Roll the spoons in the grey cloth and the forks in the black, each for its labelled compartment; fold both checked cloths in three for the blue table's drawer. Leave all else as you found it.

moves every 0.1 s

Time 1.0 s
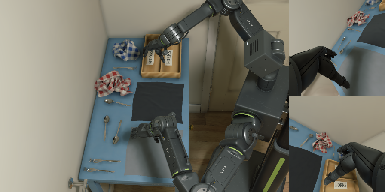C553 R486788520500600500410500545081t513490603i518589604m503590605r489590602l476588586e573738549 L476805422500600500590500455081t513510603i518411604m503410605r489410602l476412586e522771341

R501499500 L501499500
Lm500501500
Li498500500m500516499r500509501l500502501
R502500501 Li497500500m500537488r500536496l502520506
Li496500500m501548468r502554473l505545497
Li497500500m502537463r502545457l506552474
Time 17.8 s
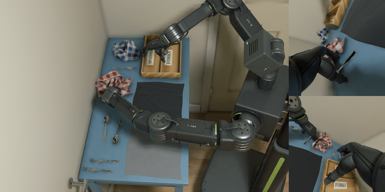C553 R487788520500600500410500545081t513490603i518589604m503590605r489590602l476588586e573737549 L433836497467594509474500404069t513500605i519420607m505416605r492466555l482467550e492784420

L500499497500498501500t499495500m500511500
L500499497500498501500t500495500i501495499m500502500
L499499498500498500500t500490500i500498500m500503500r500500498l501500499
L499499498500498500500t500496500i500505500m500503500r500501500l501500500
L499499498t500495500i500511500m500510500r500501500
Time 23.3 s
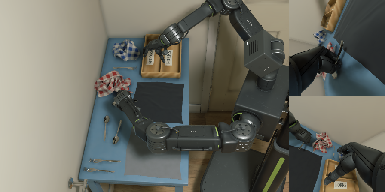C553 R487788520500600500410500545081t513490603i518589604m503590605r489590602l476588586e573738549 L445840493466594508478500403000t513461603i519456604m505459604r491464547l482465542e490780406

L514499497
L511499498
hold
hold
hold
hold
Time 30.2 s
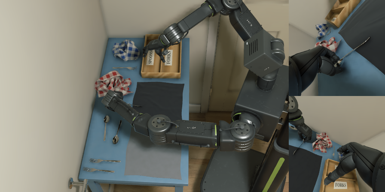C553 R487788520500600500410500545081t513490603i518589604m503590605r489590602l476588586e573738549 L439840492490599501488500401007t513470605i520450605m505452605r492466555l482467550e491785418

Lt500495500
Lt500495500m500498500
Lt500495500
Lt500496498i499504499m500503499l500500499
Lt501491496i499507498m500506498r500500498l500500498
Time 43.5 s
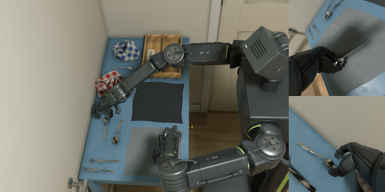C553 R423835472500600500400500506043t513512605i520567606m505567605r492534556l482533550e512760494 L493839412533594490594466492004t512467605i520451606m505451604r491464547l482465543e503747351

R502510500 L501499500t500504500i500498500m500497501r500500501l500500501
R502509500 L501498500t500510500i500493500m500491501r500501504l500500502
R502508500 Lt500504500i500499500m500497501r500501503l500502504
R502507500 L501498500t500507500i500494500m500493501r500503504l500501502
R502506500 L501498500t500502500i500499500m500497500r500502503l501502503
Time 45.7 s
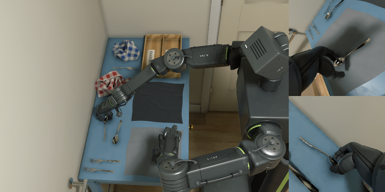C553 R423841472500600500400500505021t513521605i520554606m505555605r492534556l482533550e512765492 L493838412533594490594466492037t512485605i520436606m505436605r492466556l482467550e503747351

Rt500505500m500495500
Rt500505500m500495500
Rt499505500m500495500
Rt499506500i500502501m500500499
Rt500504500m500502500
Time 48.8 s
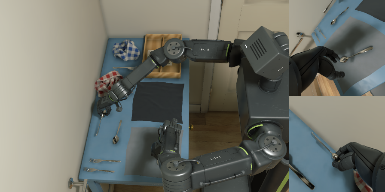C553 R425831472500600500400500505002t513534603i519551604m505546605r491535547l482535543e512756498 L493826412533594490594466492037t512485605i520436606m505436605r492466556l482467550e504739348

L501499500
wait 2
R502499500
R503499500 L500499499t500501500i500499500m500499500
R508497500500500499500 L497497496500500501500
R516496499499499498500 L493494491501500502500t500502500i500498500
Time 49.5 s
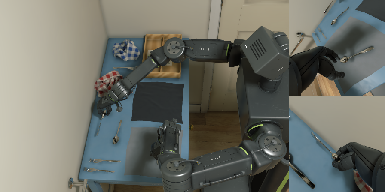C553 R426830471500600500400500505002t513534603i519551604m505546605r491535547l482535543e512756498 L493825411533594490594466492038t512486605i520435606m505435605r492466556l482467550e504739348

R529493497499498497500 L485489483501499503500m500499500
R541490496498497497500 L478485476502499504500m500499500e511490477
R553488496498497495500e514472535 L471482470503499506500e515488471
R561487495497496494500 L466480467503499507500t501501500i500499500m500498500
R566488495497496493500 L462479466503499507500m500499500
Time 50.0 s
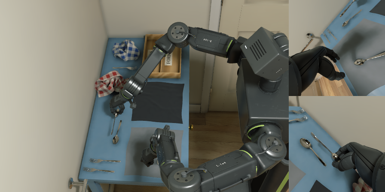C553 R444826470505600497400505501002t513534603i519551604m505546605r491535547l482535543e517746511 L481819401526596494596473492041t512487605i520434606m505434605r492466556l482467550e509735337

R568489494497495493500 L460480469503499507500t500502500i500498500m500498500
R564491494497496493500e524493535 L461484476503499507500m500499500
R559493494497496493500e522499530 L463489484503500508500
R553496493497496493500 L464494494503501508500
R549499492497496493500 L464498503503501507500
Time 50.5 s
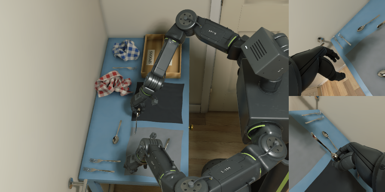C553 R469823467514599494401513495002t513534603i519551604m505546605r491535547l482535543e526742525 L465814393517599498598483491044t512489605i520432606m505432605r492466556l482467550e514734330

R546500489497496493500 L464500512502502507500e488505518
R545502487497497493500 L463502519502503508500e484506526
R543502483497497493500 L463503525501504509500
R541503481497497494500 L463504530501505508500
R537503479498497494500 L466505533500505508500
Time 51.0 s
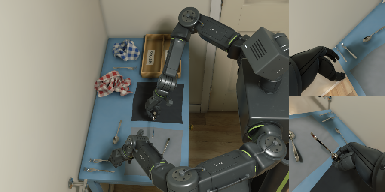C553 R487824461522597491403521489002t513534603i519551604m505546605r491535547l482535543e530743529 L448815402507600500599493485044t512489605i520432606m505432605r492466556l482467550e508737339

R533504478498497495500 L469505535501505507500
R527504478 L474506535500504506500
R520504478499498497500 L480507535
R513504477 L486509538500501503500e489514540
R508505475 L491513542e491514543
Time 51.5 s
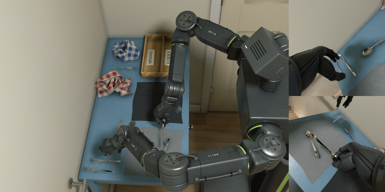C553 R497826452527596490404526486002t513534603i519551604m505546605r491535547l482535543e527745526 L438818416501600499598499481044t512489605i520432606m505432605r492466556l482467550e502743354

R505506472 L494518547
R503508470 L496521551
R503509469t501511496i500499500m500493496r500501500 L498523552e498536549
R501509471 L500523550e502534548
R501510476 L501520540
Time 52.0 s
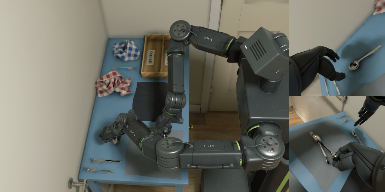C553 R497830439528596490405526486002t513534603i519551605m506546605r491536547l482535543e520749516 L435827437501600499598499481044t512489605i520432606m505432605r492466556l482467550e500753374

R501510482 L502515530
R501511490 L502508518
R502512495e497508494
R501513499e498507495
R501513499
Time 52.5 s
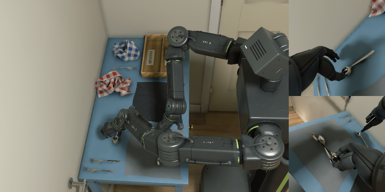C553 R497835436528596490404526486002t513534603i519551605m506546605r491536547l482535543e517753511 L435830443500600499598500481044t512489605i520432606m505432605r492466556l482467550e501758382

R501511499
R501508499
hold
hold
hold
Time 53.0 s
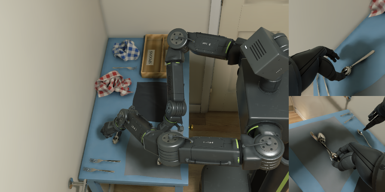C553 R498838436528596490404526486002t513534603i519551605m506546605r491536547l482535543e517755510 L435830443500600500598500481044t512489605i520432606m505432605r492466556l482467550e501758382

hold
hold
hold
R500500500 L502499498
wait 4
Rt501505498i500499500m499496498 L501502499
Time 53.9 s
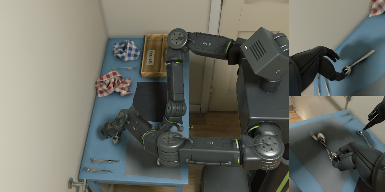C553 R497838436528596490404526486002t513534603i519551605m506546605r491536547l482535543e517755510 L435830443500600500598500481044t512489605i520432606m505432605r492466556l482467550e501757382

Rt500499500i500499500m500499500 L502505498i500501500m500501500
Ri500501500m500501500 L503509497
L504512496t500499500
Ri500502500m500502500 L504514496
Ri500501500m500501500 L504514497
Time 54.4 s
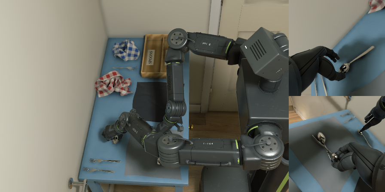C553 R497838436528596490404526486005t514533604i520553605m506548605r491536547l482535543e517755510 L436835441500600499598500481043t512488605i520433606m505433605r492466556l482467550e501760381

Rt500493500i500506500m500507500r500500501l500500501 L503511498
Rt500495500i500503500m500505500l500499502 L502510499
R501499499t499490500i500508500m500509500r500500501l501498502 L502509499
R501498499t499495500i500503500m499504500r500497503l501498503 L501508499
Rt499490501i500508500m499508500r500497504l501498503 L501507499
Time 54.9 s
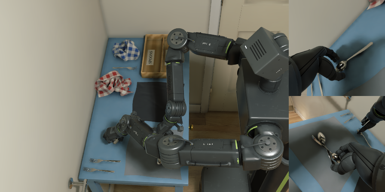C553 R497838436528596490404526486022t513524604i520560605m506556605r492534550l482533546e517755510 L436839441500600499598500481043t512488605i520433606m505433605r492466556l482467550e502763382

R501498500t500495501i500503501m499504501r500499503 L501506499
R501498500t500492500i500507500m500507500r500500502 L502505499
Rt500495500i500503500r500500502l500500501
Ri500501500l500500501 L501501500
Rt500498500r500500502l500500501
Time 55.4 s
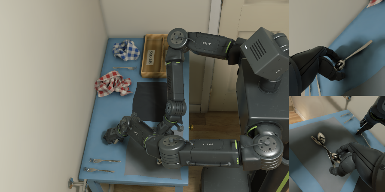C553 R497837436528596490404526486037t512516604i520566605m505564605r492533553l482532548e517754510 L436841441500600500598500481043t512488605i520433606m505433605r492466556l482467550e503765383

Rl500500501
Ri500499500
Rr500500501l501500501 L502499499
hold
Rl500501501
hold
Lt500495500i500506500m500505500
hold
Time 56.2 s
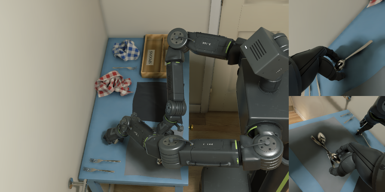C553 R497837436528596490404526486037t512515604i520565605m505564605r492533555l482533550e517754510 L436841441500600500598500481041t512488605i520434606m505434605r492466556l482467550e503765383

Lt500495500i500506500m500505500
Lt500495500i500507500m500505500
Lt500495500i500507500m500505500
Lt500495500i500507500m500505500
Lt500495500i500507500m500505500
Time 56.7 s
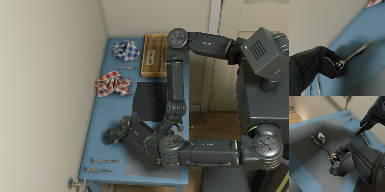C553 R497837436528596490404526486037t512515604i520565605m505564605r492533555l482533550e517754510 L436841441500600500598500481024t513480605i520445606m505442605r492466556l482467550e503765383

Lt500499500i500507500m500505500
Li500507500m500505500
Li499508500m500505500
Li499508499m500505500
Lm500505500
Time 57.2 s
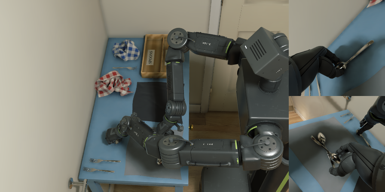C553 R497837436528596490404526486037t512515604i520565605m505564605r492533555l482533550e517754510 L436841441500600500598500481014t513479605i520455606m505450605r492466556l482467550e503765383

Lm500505500
Lm500505500
Lm500505500
Lt500492498i500502499m500502498
Lt501486497i499505498m500503497r500500498l500500498
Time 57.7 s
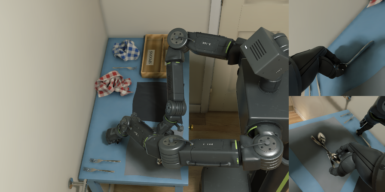C553 R497837436528596490404526486037t512515604i520565605m505564605r492533555l482533550e517754510 L436841441500600500598500481008t513478605i520459605m505457605r492466556l482467550e503765383

Lt501483496i498506498m500504497l501500498
Lt501490497m500503499r500500497
Lt501493498i498506498l501499498
Lt501493498i498507497m499505498r500500498
Lt501492498i499507497r500500498l500500498
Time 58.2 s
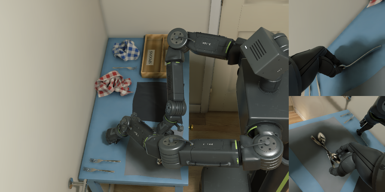C553 R497837436528596490404526486037t512515604i520565605m505564605r492533555l482533550e517754510 L436841441500600500598500481000t512471603i519461605m505458604r492466552l483466547e503765383

Lt501491497r500500498l500500498
hold
R501498499 L501498499t502490497i498505498r500500498l500500498
R501493499 L501495499
R501487500 L501491499
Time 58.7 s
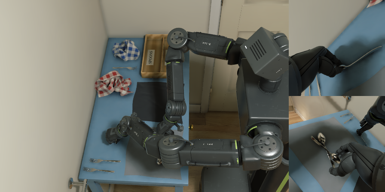C553 R497837436528596490404526486037t512515604i520565605m505564605r492533555l482533550e517754510 L436841441500600499598500481000t513471604i520461604m505459604r492466550l482467544e502764383

R501481500 L502487500r500499498l500499499
R501477501t500499501m500501501 L502484499e498488497
R502477506500501501500 L503482499
R502479515501503502500t500498500i500501500m500502500 L504482497
R504481528502505503500 L507483496
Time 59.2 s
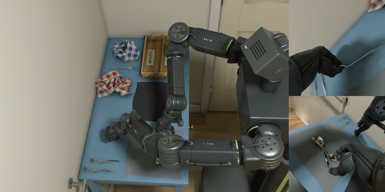C553 R497828438526596490404525488039t512514605i520565605m505565606r492533555l482533550e518748514 L437835441500600500598500481000t513471604i520461604m505459604r492465548l482466543e501760381

R505482538502506504500t500498500i500502500 L509482495
R507484545502507505500m500501500 L511483494
R507486546503507505500t500498500i500502500m500502500 L511484494
R506489539503506504500 L509488494t501489497i497506497m500505498r500499499l500499499
R504492530502505503500e520493520 L507491495
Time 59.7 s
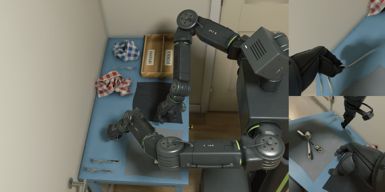C553 R499822455519598490402519497043t512511605i520567605m505567605r492533555l482533550e529744528 L440828439499600499598500481000t513471604i520461604m505459604r492465548l482465543e500754375

R503496517
Lr499499500
R501499502501500500500
R501499500
hold
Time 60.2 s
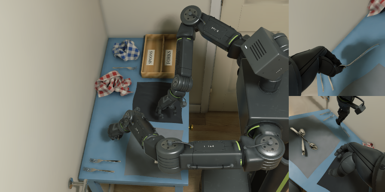C553 R500821460517598491402517500044t512511605i520567605m505568605r492533555l482533550e532743531 L441827438500600499598500481000t512471604i518460605m505459604r491464547l482465542e500753374

hold
L506499497
L511498493501499500500
L521498488501497500500e499491486
L529498483500496500500
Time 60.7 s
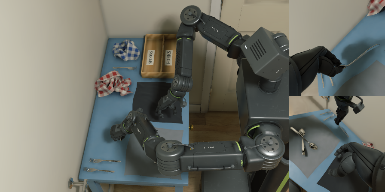C553 R500821460517598491402517500044t512511605i520567605m505568605r492533555l482533550e532743531 L445827436500600500599500483000t512471604i518460605m505459604r491464547l482465542e500752371

L539499478500495500500
L545499474500494499500
L551499471500493499500
L553499470500492499500e504494470
Re499498499 L554499470499492499500e505494473
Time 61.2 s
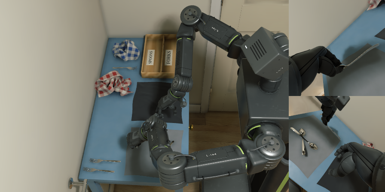C553 R500821460517598491402517500044t512511605i520567605m505568605r492533555l482533550e532743531 L464826425499600501600501492000t512471604i518460605m505459604r491464547l482465542e501748358

L553498471499493499500e505494477
Re500503500 L549499473499494499500e506499478
L544498477500495499500t501490497i499507497m499505496e505498483
L536500481500495499500
L528500486e502495495
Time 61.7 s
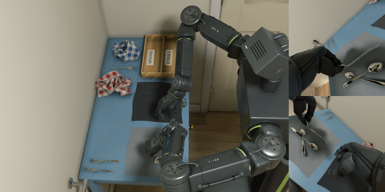C553 R500821460517598491402517500044t512511605i520567605m505568605r492533555l482533550e532743531 L483826416500600501600500501000t512471604i520461605m504459603r491464547l482465542e503747349

L519503491e500494502
L513507495e499495505
L508512497e498501506
L507516498
L505518499
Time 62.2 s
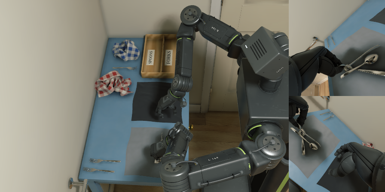C553 R500821460517598491402517500044t512511605i520567605m505568605r492533555l482533550e532743531 L487830414500600500600500502000t512471604i520461605m504459603r491464547l482465542e503746350

L505520499
L504516499
L503511499
L503507499
hold
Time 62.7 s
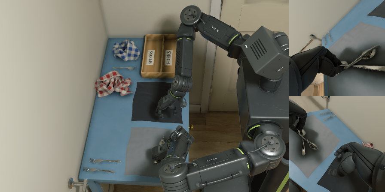C553 R500821460517598491402517500044t512511605i520567605m505568605r492533555l482533550e532743531 L488836414500600500600500501000t512471604i520461605m504459603r491464547l482465542e503751351

hold
hold
Lt501492498i498505498m500504498
Lt500497499i499502499m500501499
Lt500501500i500499500m500499500
Lt500501500m500499500
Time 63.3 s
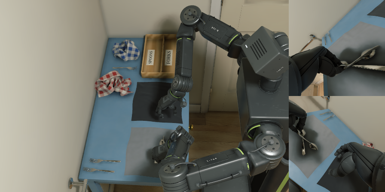C553 R500821460517598491402517500044t512511605i520567605m505568605r492533555l482533550e532743531 L488836414500600500600500501000t512472604i520460605m504458604r491464547l482465542e503751351

Lt500502500i500498500m500498500
Li500499500m500499500
Lt500502500i500498500m500498500
Lt500504500i501491501m500493501r500500501l500501501
Li501488501m501492501r500502505l501502505
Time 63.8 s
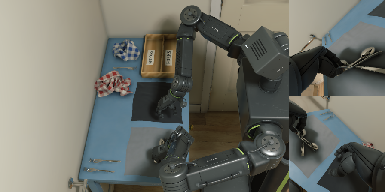C553 R500821460517598491402517500044t512511605i520567605m505568605r492533555l482533550e532743531 L488836414500600500600500501007t512475604i520456605m504455604r491464547l481465543e503751351

Lt501502500i500491500m501493501r500501503l500501503
Lt501499500m501496501r500502505l501502503
Lt501497501r500501504l500501503
Lt500501500i500496500m501495500l501501503
Lt500502500
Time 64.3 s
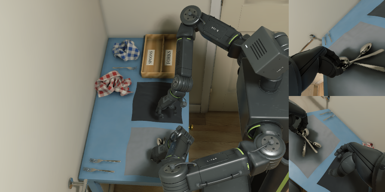C553 R500821460517598491402517500044t512511605i520567605m505568605r492533555l482533550e532743531 L488836414500600500600500501016t513475605i520447605m505447605r491466554l482468548e503751351

Lr500500501l501500501
Ll500500501
Lt500503500i500497500m500498500
hold
Lt500503500i500497500m500497500
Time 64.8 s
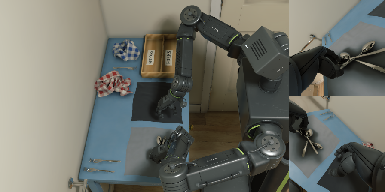C553 R500821460517598491402517500044t512511605i520567605m505568605r492533555l482533550e532743531 L488836414500600500600500501024t513479604i520442605m505442605r491466555l482468550e503751351

Lt500503500i500498500
L500499499t500503500i500497500m500497500
Lt500503500i500497500m500497500
L501498499
hold
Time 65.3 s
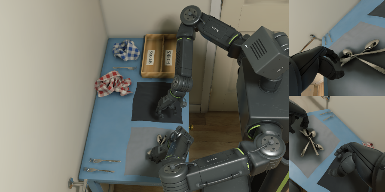C553 R500821460517598491402517500044t512511605i520567605m505568605r492533555l482533550e532743531 L488836413500600500600500501032t512483604i520438605m506438605r491466555l482468550e503751350

Lt500503500i500498500m500498500
L501499500
L500498500t500503500i500497500m500497500
L500493498t500503500i500497500m500497500
L500487494
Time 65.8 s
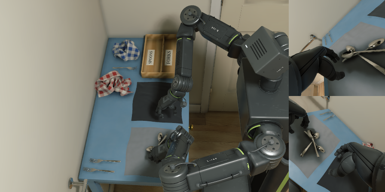C553 R500821460517598491402517500044t512511605i520567605m505568605r492533555l482533550e532743531 L488835413500600500600500501039t512486604i520435605m506435605r491466555l482468550e503751350

L500479490t500505500i500496500m500496500e504483490
L500475488t500503500i500498500m500498500
L500475489t500506500i500494500m500495500
L500480491i500496500
L501487494
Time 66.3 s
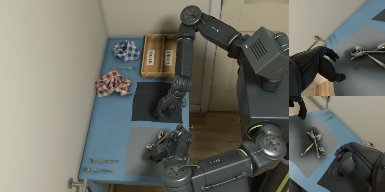C553 R500821460517598491402517500044t512511605i520567605m505568605r492533555l482533550e532743531 L488826409500600500600500501050t512492604i520429605m506430605r491466555l482468550e505744345

hold
hold
hold
hold
hold
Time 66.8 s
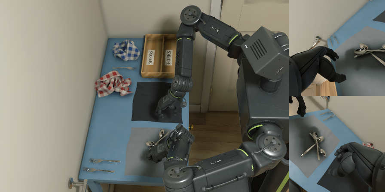C553 R500821460517598491402517500044t512511605i520567605m505568605r492533555l482533550e532743531 L488825409500600500600500501053t512494604i520428605m506429605r491466555l482468550e505743344

hold
hold
hold
hold
hold
